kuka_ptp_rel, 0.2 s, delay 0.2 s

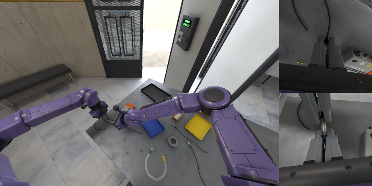R joints 102 9 61 104 44 22 51, 437 173 35, 24 71 -66, 95 -32 -1, 10. L joints 90 64 84 112 73 92 90, 451 215 47, -9 -24 -97, 95 -32 -1, 9. Torso joints 723. Base. Head 0 44. Camera 132 0 593, 72 0 -69, 0 -100 0

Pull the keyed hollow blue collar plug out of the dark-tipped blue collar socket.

R: PTP_REL {A1 -0.03, A2 0.74, A3 -0.01, A4 0.74, A5 -0.52, A6 0.16, A7 0.07}
R: GRIP(0.5)
L: GRIP(0.4)
